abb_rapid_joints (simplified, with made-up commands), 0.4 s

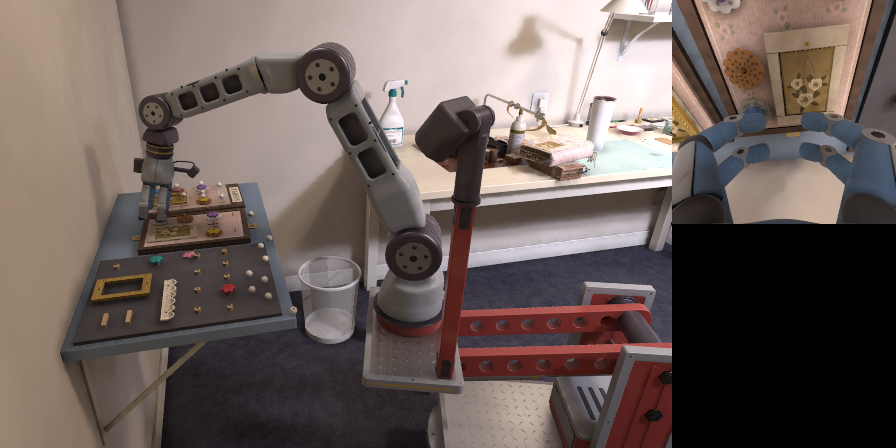R joints 3 23 88 6 59 -111, 929 -11 871, 19 8 -98, -27 96 2, 33, tips 18 -25 131, 18 25 131, -18 24 131, -18 -24 130. Torso joints 153. Base. Camera 387 1019 1382, 9 -89 -44, -99 -11 0
MoveAbsJ [3.1,22.5,87.7,5.9,59.2,-111.3], v10, fine, tool0;
g_MoveTo 33.3;
Set_thumb [18.4,-24.6,130.7];
Set_index [18.4,24.8,130.6];
Set_middle [-18.4,24.0,130.6];
Set_ring [-18.4,-23.8,130.2];
Set_torso [153.1];
Set_base [0.0,0.0,0.0];

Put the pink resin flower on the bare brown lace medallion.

MoveAbsJ [-5.7,13.5,100.9,3.3,54.0,-87.1], v300, fine, tool0;
g_MoveTo 33.5;
Set_thumb [18.4,-24.8,131.1];
Set_index [18.4,24.5,130.6];
Set_middle [-18.4,24.0,130.0];
Set_ring [-18.4,-23.7,130.1];
Set_base [0.2,0.0,0.0];
